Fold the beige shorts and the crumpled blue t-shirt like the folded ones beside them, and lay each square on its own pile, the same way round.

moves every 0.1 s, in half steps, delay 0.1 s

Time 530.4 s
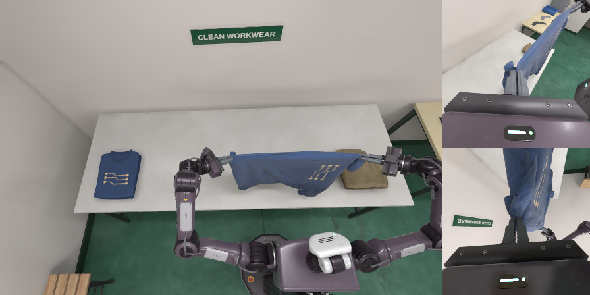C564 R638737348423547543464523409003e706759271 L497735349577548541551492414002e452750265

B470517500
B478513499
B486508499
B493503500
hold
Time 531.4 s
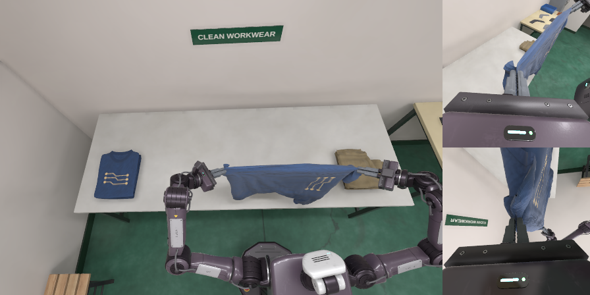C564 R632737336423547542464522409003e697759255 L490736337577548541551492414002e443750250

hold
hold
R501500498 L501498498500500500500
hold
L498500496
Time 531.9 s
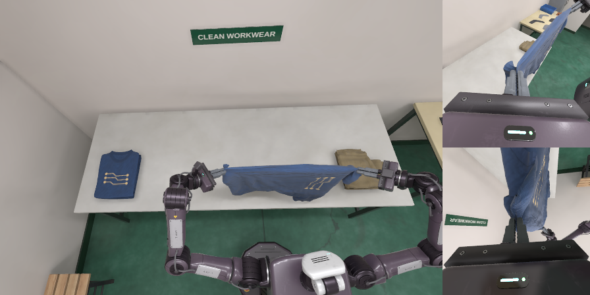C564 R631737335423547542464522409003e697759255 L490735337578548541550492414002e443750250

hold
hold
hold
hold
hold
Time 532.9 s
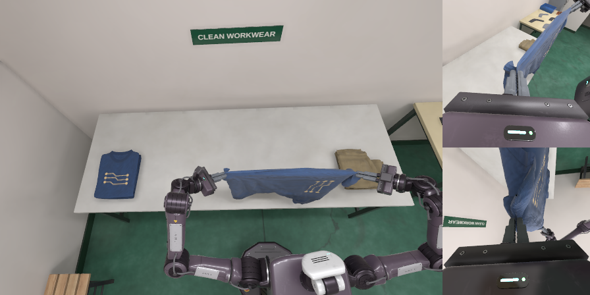C564 R632743332422548542465522409003e699762252 L491741333578548541550492414002e441756248

R512572465 L504576459497502500500
R512578465497498500500 L503582460497502500500
R510580467 L504584461
R510580469500498500500 L504584464497500500500e501562453
R509582471498496499500 L502584467e504550446
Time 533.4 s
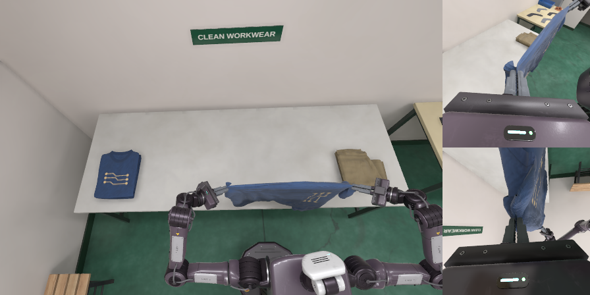C564 R634763324422548539467521408003e701773236 L493762323578548539549491413002e438775239

R507584474e494530452 L502586470497500500500e505538441
R504584477498498499500 L502586476497502503500e511522441
R504586480497496492500 L501590477494504510500e506496453
R506590481493492484500 L500590476491506516500e502482467
R506592481491490479500 L500592479490508521500e503474479
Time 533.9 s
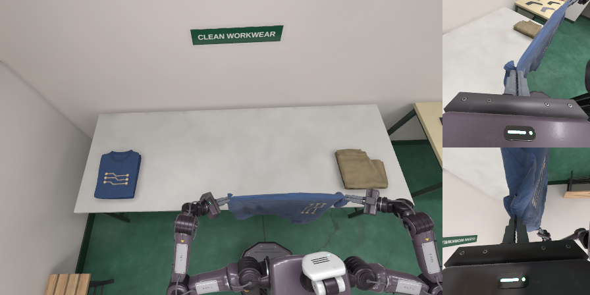C564 R635786317422553535471520406003e699781223 L493786317577553535547490412002e440783224

R503592481491490477500 L499594480490508523500e500474487
R503594481491490477500 L499594480490508523500
R503594481491492477500 L499592480492510522500
R502594483491492477500 L497592482490510521500
R502590486491490479500 L497590485489508522500
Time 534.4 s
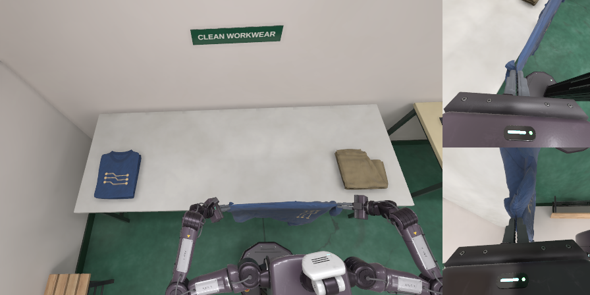C564 R635811313432570523483516403003e700778225 L494811312568570523540491409002e440777221

R502580489493492481500 L498580487492506519500
R502568491494494482500 L498566490494506516500
R501550493495494488500 L498550490495504515500
R500534494497496492500 L498534493497502510500
R501518496500498494500 L500518494
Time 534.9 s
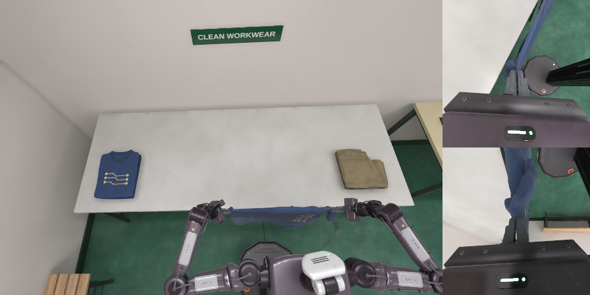C564 R635829311442580514492511401003e701776230 L493829310558580515536491407002e439775226

hold
R503502497 L497500495499500502500
L498500496
hold
hold
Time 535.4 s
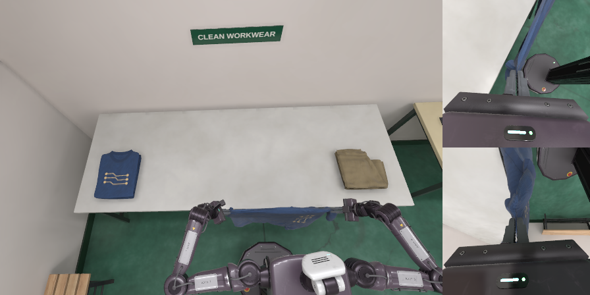C564 R635831311443581514492512401003e701775231 L493831310557581514536491407002e439775227

hold
hold
hold
hold
B502500500
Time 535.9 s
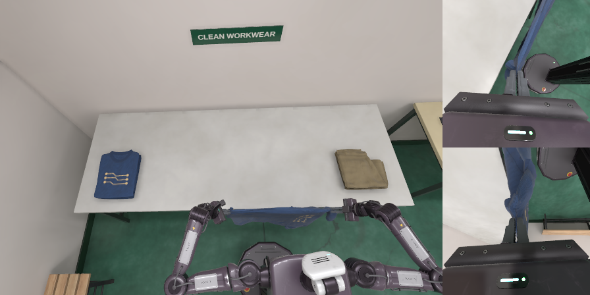C564 R635831311443581514492512401003e701775231 L493831310557581514536491407002e439775227

B507500500
B515500500
R502502501 B523500501
B529500501
B535501501
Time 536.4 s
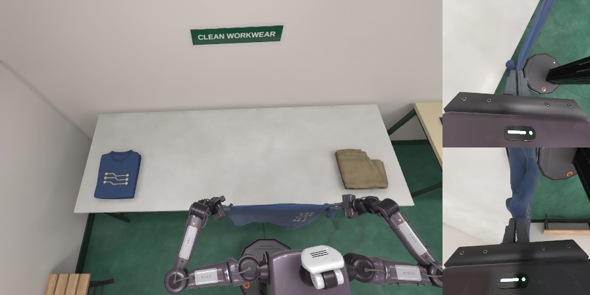C564 R635831318443581514492512401003e701775238 L493830317557581514536491407002e439775233

B540501500
B545501500
B549500501
B552500501
B554501501
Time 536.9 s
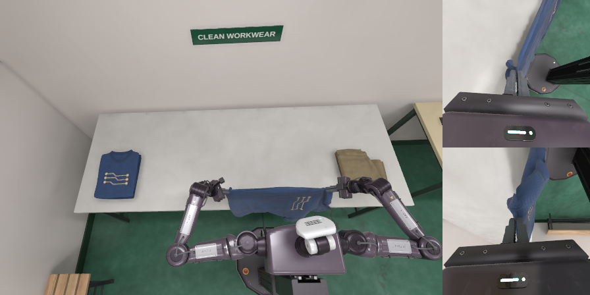C564 R634831344443581514493512401003e700775261 L492831342557581514536491407002e439775256

B555501501
B556501501
B556501501
B554501501
B551500501
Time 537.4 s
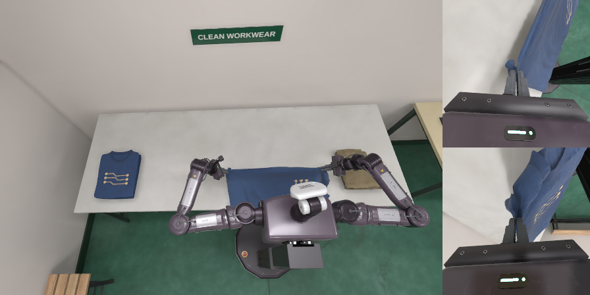C564 R633831375443581513493512401003e700775292 L491831373557581514536491407002e438775286

B547500501
B544501501
B539501501
B533500501
B526500501
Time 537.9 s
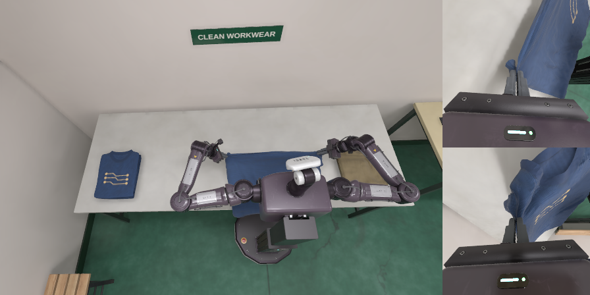C564 R632831400443581513494511401003e699775319 L491831398557581514537491407002e437775311

B519500500
B512500500
B506500500
hold
hold
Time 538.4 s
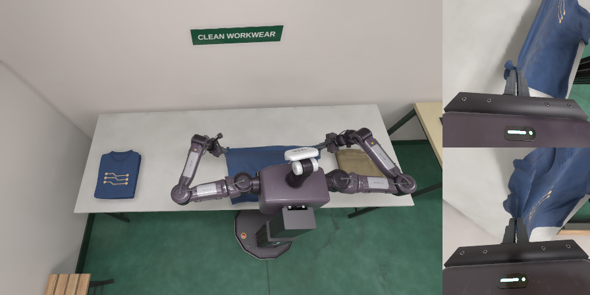C564 R632831408443581513494512401003e699775328 L491831405557581515537491408002e437775321

hold
hold
hold
hold
L498500496
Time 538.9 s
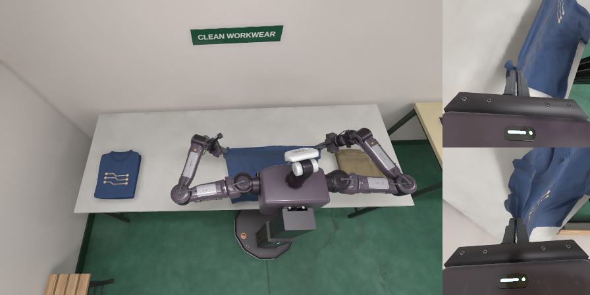C564 R632831408443581513494512401003e699775329 L490831405557581515537491408002e437775321

hold
hold
R500498497500500500500 L500498497500500500500
hold
R501500498 L500500497
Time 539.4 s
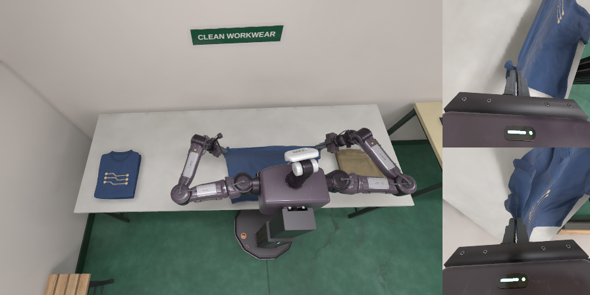C564 R632830408442581513493511401003e699775329 L490830405557581515537491407002e437775321

R503502500 L500502500
R503506505 L499506504500500503500
R504510511501500496500 L499510510
R503514515500500494500 L501512517499498504500
R503518521500500494500 L500516521499498507500
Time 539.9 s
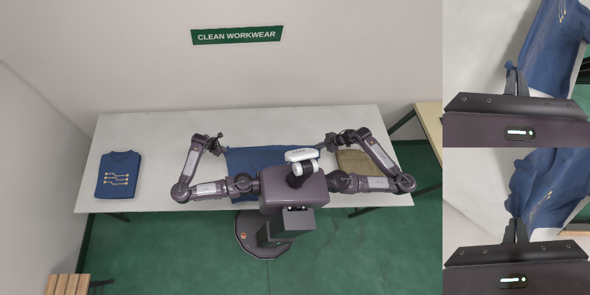C564 R632832410444582513493512401003e699775330 L491832408556581515536491407002e437774323

R503522527501500493500 L501520527499500507500
R504524532501500493500 L502524531499500507500
R506528536499500492500 L501528538501500508500
R506530539499500492500 L500530543501500508500
R505530541501500490500 L502530544501500508500
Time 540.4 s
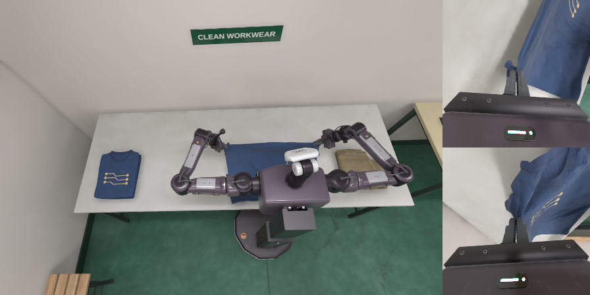C564 R633839419449585513494511401003e699774341 L491839417551585514537493407002e436774334

R503532542501500490500 L502530544501500511500
R503530542502500491500 L500530543501500511500
R505530541502500491500 L500530543501500508500
R505532541501502490500 L502530541501500508500
R505532541501502490500 L500532543501500511500
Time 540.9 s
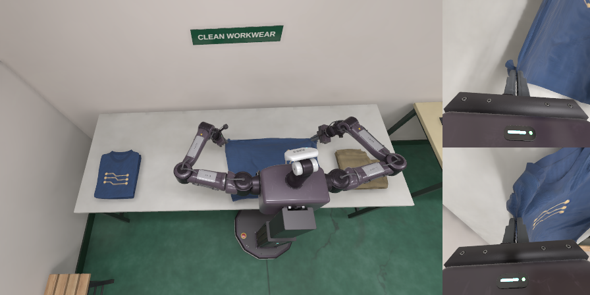C564 R633848431456589513495512401003e696774354 L492847430544589514537496407002e438775349

R505530541501500490500 L499530544501500511500
R503530542501500490500e478498553 L500530543501500508500
R503530542501500490500 L500532543502498510500e519500551
R503530542502500491500 L499532541502498510500
R502530541502502491500 L498528543502500510500
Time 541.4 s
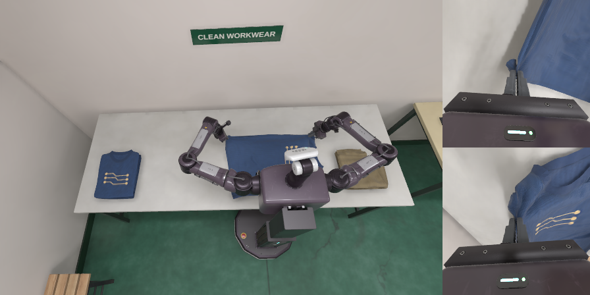C564 R634857444464592513496513401003e691775368 L492857443536592514537500407002e443777363

R502532541502502491500 L499530541502500510500
R502532541502500491500 L500530543502500510500
R502532541501500490500 L499532541502500510500
R503530542502500489500 L499532541502498510500
R500530543503500490500 L498532543502498510500
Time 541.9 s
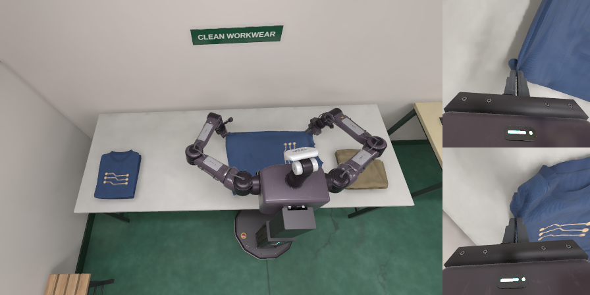C564 R634866456472595514497514401003e684777380 L492866456528595515537504407002e450779375

R500532543502502491500 L498530543502500510500
R502532541502502491500 L499530541502500510500
R502530541502500491500 L500532540502500510500
R501530538502500491500 L499530538502498510500
R500526534502500491500 L497526534502498507500
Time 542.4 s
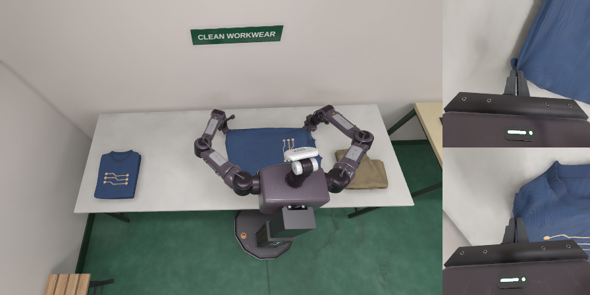C564 R634875469480597516498516401003e673781391 L492876468520597516537508407002e460782387

R499522528502500491500 L498522527502500507500
R499518523 L499518523502500507500
R500514518501500496500 L498514517
R502510513 L498510511502500504500
R502506507501502498500 L499506507
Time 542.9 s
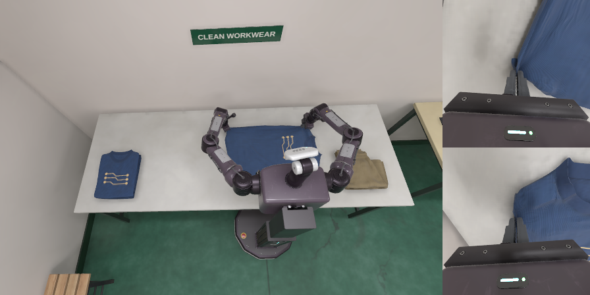C564 R634882477485597517499517401003e663784398 L492882475515597517537510408002e469785394

L499500502
R500498497501500498500
R500496497
hold
hold
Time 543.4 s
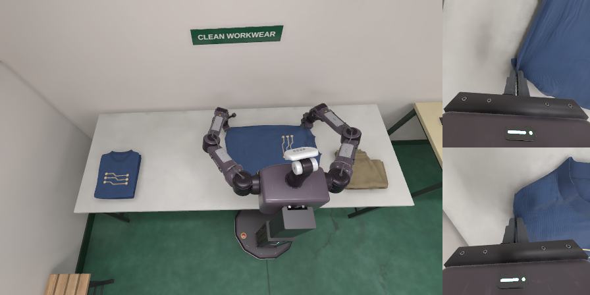C564 R634882477486597517498517401003e662785398 L492882476514597517536511408002e471786395

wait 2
R501506498502500494500 L498506499503498505500
R502514501505502491517 L499514502505498510518
R502510504507502492500 L499510504506498508500
R502502507508500494533e489498509 L499502507508498507534
R502500510507500495500 L499498510506500505500
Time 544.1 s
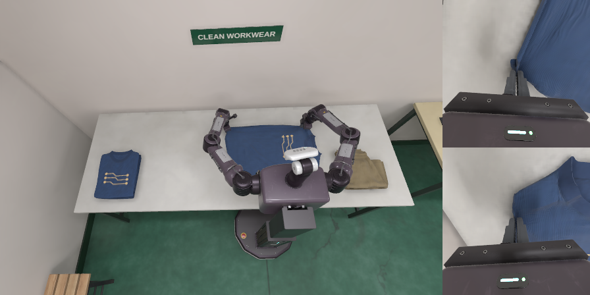C564 R634884479490597520498520402003e661785399 L492884477509597520537516408002e471787395

R498496511505500497500 L501498511505500504500
R499498507 L502498507503500503500
hold
hold
hold
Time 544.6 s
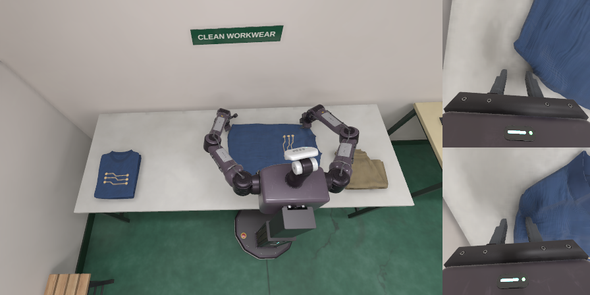C564 R634885481493597524499524403036e660785400 L492885480506597524537520409036e472787396

hold
L500498497
R500498497
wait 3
R498498499 L501498496
L502498494
R497498497
hold
